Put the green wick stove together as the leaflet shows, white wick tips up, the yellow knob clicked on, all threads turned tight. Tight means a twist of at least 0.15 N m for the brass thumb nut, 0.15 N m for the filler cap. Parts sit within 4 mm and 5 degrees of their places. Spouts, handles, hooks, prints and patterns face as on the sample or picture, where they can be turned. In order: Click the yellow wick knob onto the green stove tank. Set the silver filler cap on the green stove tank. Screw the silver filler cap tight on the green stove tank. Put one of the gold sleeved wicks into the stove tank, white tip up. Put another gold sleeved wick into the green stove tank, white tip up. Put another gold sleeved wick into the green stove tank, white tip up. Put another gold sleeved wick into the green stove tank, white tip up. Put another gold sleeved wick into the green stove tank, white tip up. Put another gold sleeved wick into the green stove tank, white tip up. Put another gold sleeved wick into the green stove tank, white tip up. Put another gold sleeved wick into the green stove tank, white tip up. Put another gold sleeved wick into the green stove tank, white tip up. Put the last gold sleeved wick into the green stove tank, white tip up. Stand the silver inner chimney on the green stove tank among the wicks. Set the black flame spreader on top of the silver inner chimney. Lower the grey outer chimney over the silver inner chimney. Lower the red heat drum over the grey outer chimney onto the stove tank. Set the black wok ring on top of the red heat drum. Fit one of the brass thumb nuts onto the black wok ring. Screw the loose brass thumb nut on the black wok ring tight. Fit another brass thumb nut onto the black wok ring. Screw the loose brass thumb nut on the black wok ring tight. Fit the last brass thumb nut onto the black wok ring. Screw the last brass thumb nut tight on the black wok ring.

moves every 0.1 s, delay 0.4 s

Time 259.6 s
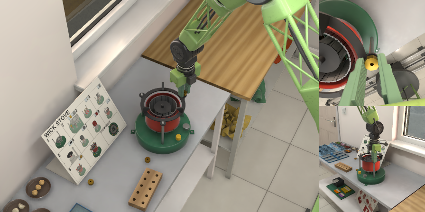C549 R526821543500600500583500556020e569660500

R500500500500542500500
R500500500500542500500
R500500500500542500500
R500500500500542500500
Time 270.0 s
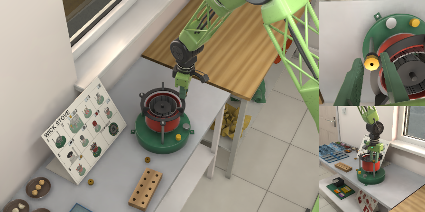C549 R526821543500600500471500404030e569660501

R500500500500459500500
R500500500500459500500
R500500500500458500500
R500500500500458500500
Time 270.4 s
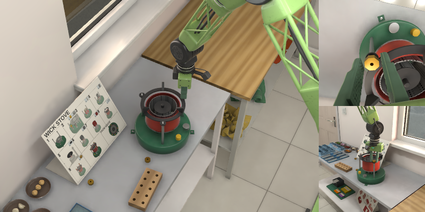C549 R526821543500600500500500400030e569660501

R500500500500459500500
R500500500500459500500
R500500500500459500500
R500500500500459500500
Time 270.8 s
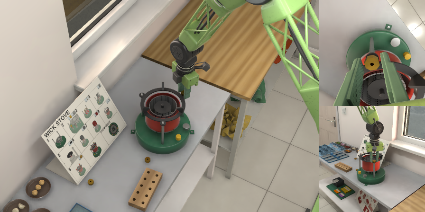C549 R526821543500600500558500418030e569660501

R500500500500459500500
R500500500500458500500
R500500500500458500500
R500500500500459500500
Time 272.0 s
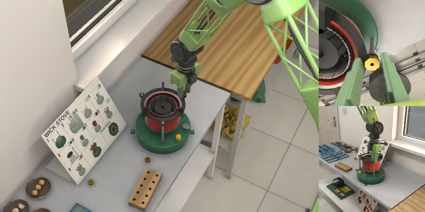C549 R526821543500600500564500577030e569660500

R500500500500459500500
R500500500500459499500
R500500500500458499500
R500500500500458500500
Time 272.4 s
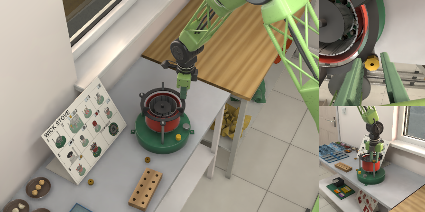C549 R526821543500600500508500600030e569660501

R500500500500459500500
R500500500500459500500
R500500500500459500500
R501500500500459500500
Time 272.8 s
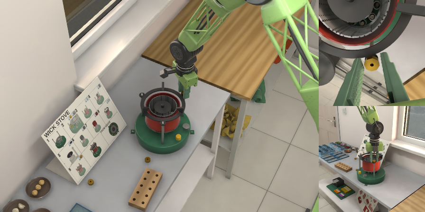C549 R525821543501600500449500586030e569660500

R500500500500459500500
R500500500500458500500
R500500500500458500500
R500500500500459500500
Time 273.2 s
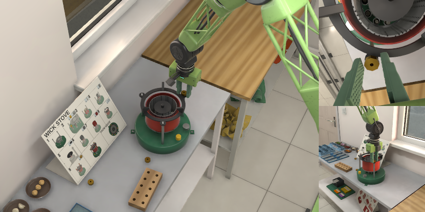C549 R526821543500600500409500542030e569660500

R500500500499462500480
R500500500500475500500
R500500500500489500500
hold
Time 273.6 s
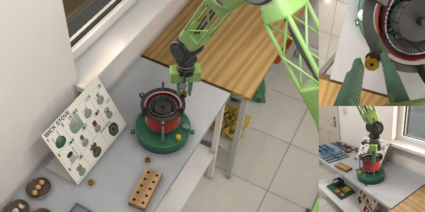C549 R526821543500600500402500482030e569660500

R500500500
R500500500500500500500
hold
hold
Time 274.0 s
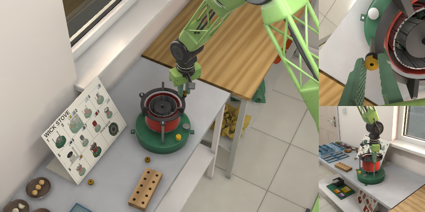C549 R526821543500600500412500452021e569660501

hold
R500500500500517500500
R500500500500535500500
R500500500500542500500
R500500500500542500500
R500500500500542500500
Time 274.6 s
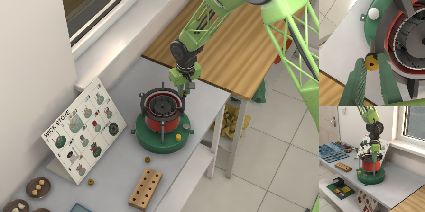C549 R526821543500600500411500454020e569660501

R500500500500542500500
R500500500500542500500
R500500500500542500500
R500500500500542500500
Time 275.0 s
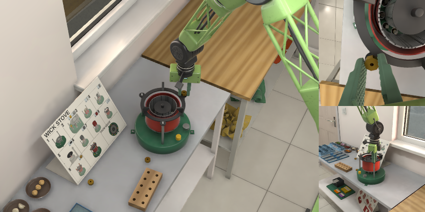C549 R526821543500600500401500514020e569660501

R500500500500542500500
R500500500500542500500
R500500500500542500500
R500500500500542500500
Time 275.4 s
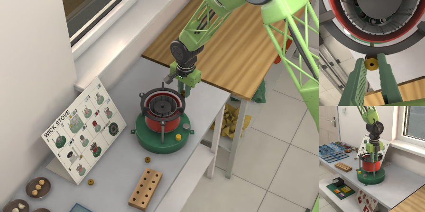C549 R526821543500600500427500569020e569660501

R500500500500542500500
R500500500500542500500
R500500500500543500500
R500500500500543500500
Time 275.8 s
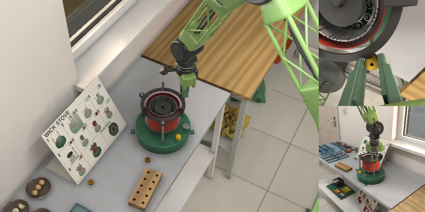C549 R526821543500600500481500598020e569660501

R500500500500542500500
R500500500500542500500
R500500500500542499500
R500500500500542499500
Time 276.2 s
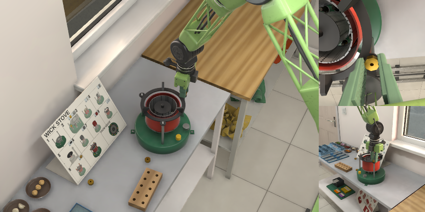C549 R526821543500600500542500591020e569660501

R500500500500542500500
R500500500500542500500
R500500500500542500500
R500500500500542500500
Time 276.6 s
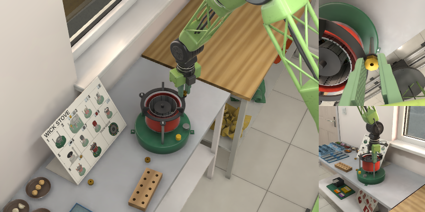C549 R526822543500600500587500549020e569660501

R500500500500542500500
R500500500500542500500
R500500500500542500500
R500500500500542500500
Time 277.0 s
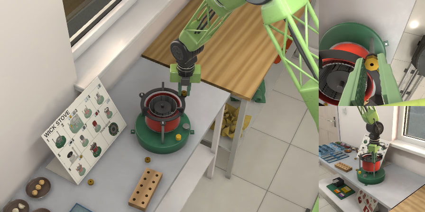C549 R526822543500600500599500489020e569660501

R500500500500542500500
R500500500500542500500
R500500500500542500500
R500500500500543500500
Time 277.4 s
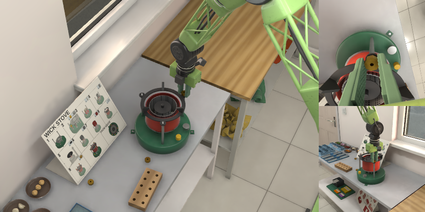C549 R526822543500600500575500433020e569660501

R500500500500543500500
R500500500500541500500
R500500500500532500500
R500500500500520500510
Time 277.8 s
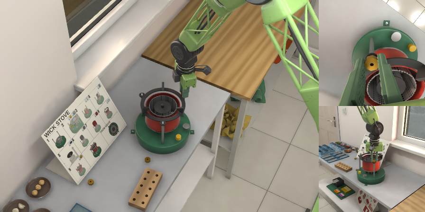C549 R526822543500600500522500402020e569660501

R500500500500509500509
R500500500500503500500
hold
R500500500500499500500
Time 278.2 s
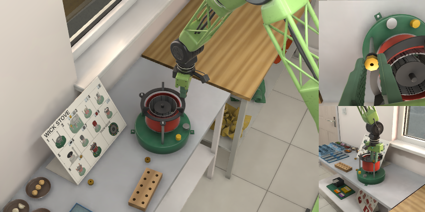C549 R526822543500600500470500405021e569660501

R500500500500486500500
R500500500500470500500
R500500500500460500500
R500500500500458500500
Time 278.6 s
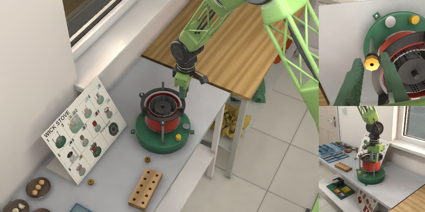C549 R526822543500600500465500406030e569660501

R500500500500458500500
R500500500500458500500
R500500500500458500500
R500500500500458500500
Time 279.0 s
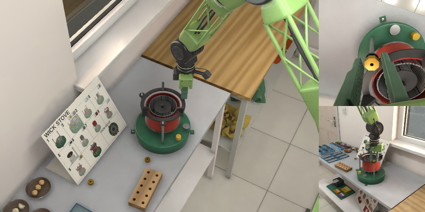C549 R526822543500600500509500400030e569660501

R500500500500458500500
R500500500500458500500
R500500500500458500500
R500500500500458500500
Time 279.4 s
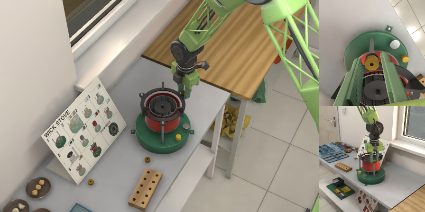C549 R526822543500600500565500424030e569660501

R500500500500458500500
R500500500500459500500
R500500500500459500500
R500500500500458500500
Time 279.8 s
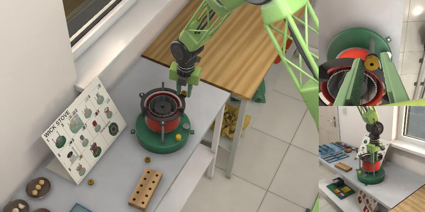C549 R526822543500600500597500476030e569660501

R500500500500458500500
R500500500500458500500
R500500500500458500500
R500500500500458500500
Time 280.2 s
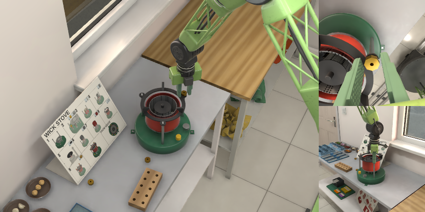C549 R526822543500600500593500536030e569660501

R500500500500458500500
R500500500500458500500
R500500500500458500500
R500500500500458500500
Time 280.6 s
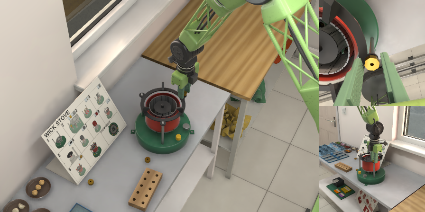C549 R526822543500600500554500584030e569660501

R500500500500458500500
R500500500500458500500
R500500500500458500500
R500500500500459500500
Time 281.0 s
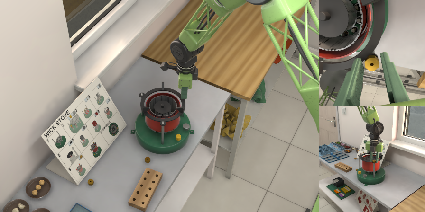C549 R526822543500600500495500600030e569660501

R500500500500459500500
R500500500500458500500
R500500500500458500500
R500500500500458500500
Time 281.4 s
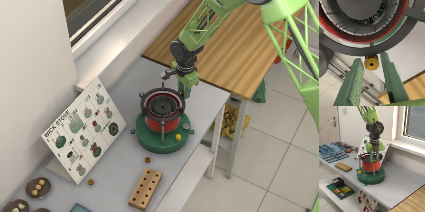C549 R526822543500600500438500579030e569660501

R500500500500458500500
R500500500500458500500
R500500500500458500500
R500500500500462500480
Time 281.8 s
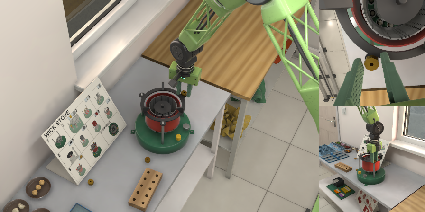C549 R526821543500600500404500528030e569660501

R500500500500475500500
R500500500500489500500
R500500500500496500500
hold
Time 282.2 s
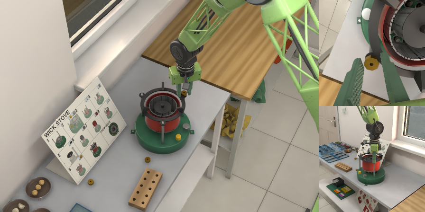C549 R526822543500600500405500468029e569660501

hold
hold
hold
R500500500500518500500
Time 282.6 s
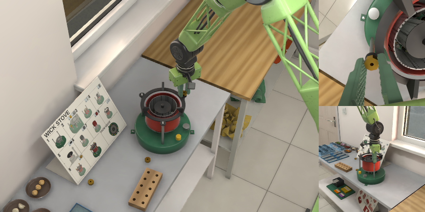C549 R526822543500600500412500452020e569660501

R500500500500535500500
R500500500500541500500
R500500500500541500500
R500500500500541500500
R500500500500542500500
R500500500500542500500
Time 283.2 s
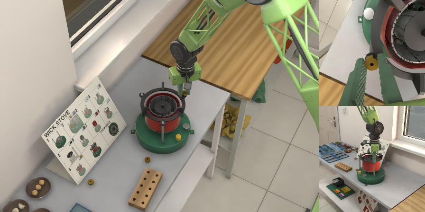C549 R526822543500600500403500475020e569660501

R500500500500541500500
R500500500500541500500
R500500500500542500500
R500500500500542500500
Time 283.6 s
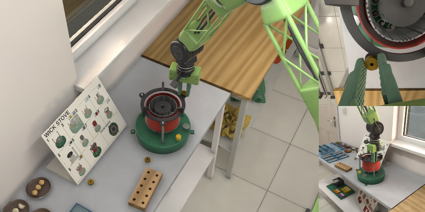C549 R526822543500600500406500535020e569660501

R500500500500541500500
R500500500500541500500
R500500500500541500500
R500500500500542499500
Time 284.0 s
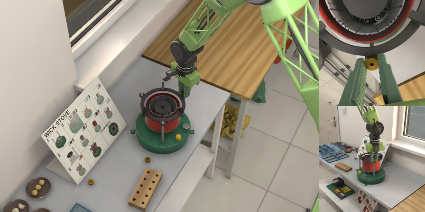C549 R526822543500600500444500583020e569660501

R500500500500542499500
R499500500500541500500
R500500500501541500500
R500500500501542500500
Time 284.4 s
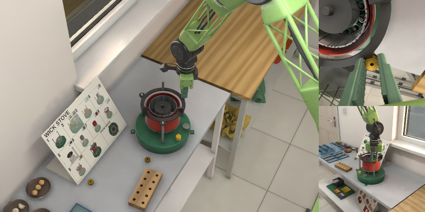C549 R526822543500600500501500600020e569660501

R500500500500542500500
R500500500500541500500
R500500500500541500500
R500500500500542500500
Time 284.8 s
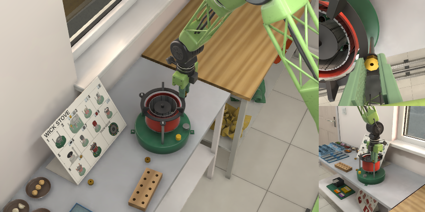C549 R526822543500600500559500581020e569660501

R500500500500542500500
R500500500500541500500
R500500500500541500500
R500500500500542500500
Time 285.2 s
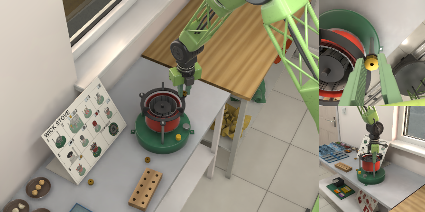C549 R526822543500600500595500533020e569660501

R500500500500542500500
R500500500500541500500
R500500500500541500500
R500500500500542500500
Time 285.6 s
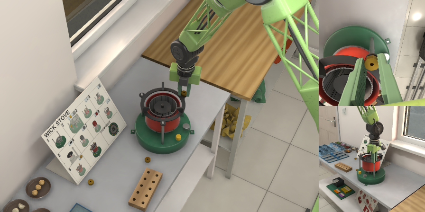C549 R526822543500600500596500472020e569660501

R500500500500542500500
R500500500500541500500
R500500500500541500500
R500500500500541500500
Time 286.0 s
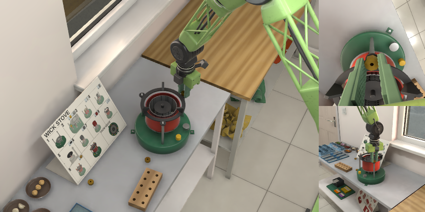C549 R526822543500600500563500422020e569660501

R500500500500537500500
R500500500500526500500
R500500500500515500500
hold
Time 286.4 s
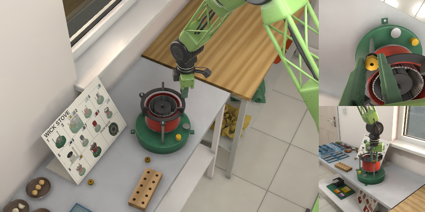C549 R526822543500600500506500400020e569660501

hold
R500500500500511500500
R500500500500521500500
R500500500500516500500
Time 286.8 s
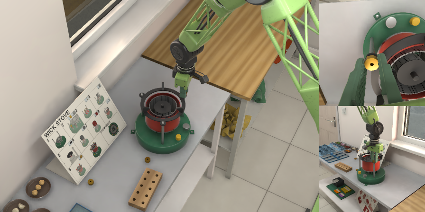C549 R526822543500600500466500406020e569660501

R500500500500506500500
hold
hold
R500500500500500500510
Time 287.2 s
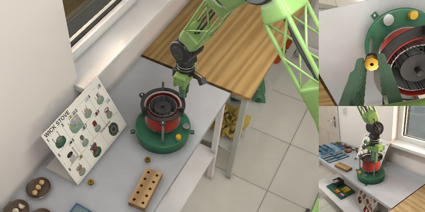C549 R526822543500600500452500413020e569660501

R500500500500500500509
hold
hold
R500500500500491500500
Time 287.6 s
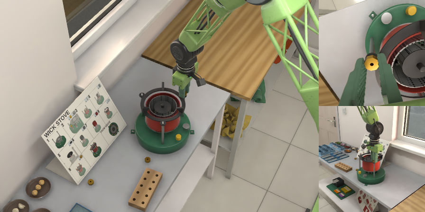C549 R526822543500600500447500415020e569660501

R500500500500474500500
R500500500500463500500
R500500500500459500500
R500500500500459500500
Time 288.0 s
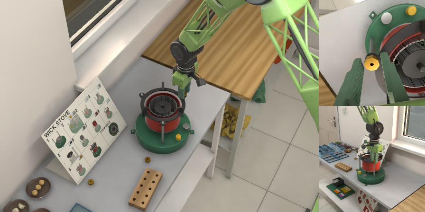C549 R526822543500600500448500415029e569660501

R500500500500459500500
R500500500500458500500
R500500500500458500500
R500500500500459500500
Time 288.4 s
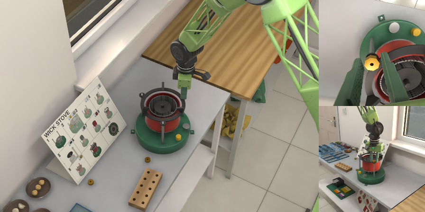C549 R526822543500600500499500400029e569660501

R500500500500459500500
R500500500500459500500
R500500500500459500500
R500500500500459500500
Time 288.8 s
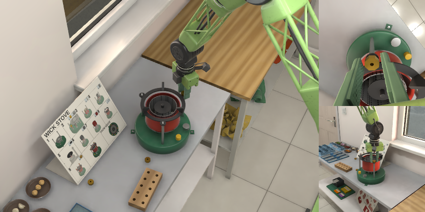C549 R526822543500600500557500418029e569660501

R500500500500458499500
R500500500500458499500
R500500500500459500500
R500500500499459500500
